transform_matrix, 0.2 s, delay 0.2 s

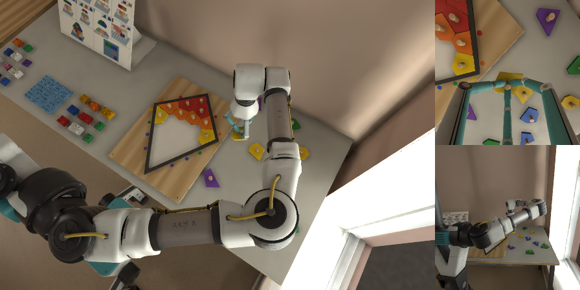R 594 -268 81, 0 0 -100, 31 -95 0, 9, tips 0 -11 199, 9 5 200, -10 6 199. Base. Camera 207 -473 941, 31 25 -92, 60 -80 -1
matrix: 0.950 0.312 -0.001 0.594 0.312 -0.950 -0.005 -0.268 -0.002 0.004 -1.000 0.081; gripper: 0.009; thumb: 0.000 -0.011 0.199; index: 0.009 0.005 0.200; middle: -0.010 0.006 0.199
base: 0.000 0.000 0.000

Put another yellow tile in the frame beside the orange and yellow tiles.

matrix: 0.860 -0.510 -0.006 0.552 -0.510 -0.860 -0.003 -0.164 -0.004 0.005 -1.000 0.081; gripper: 0.000; thumb: 0.000 -0.005 0.197; index: 0.000 0.000 0.197; middle: -0.002 0.001 0.196
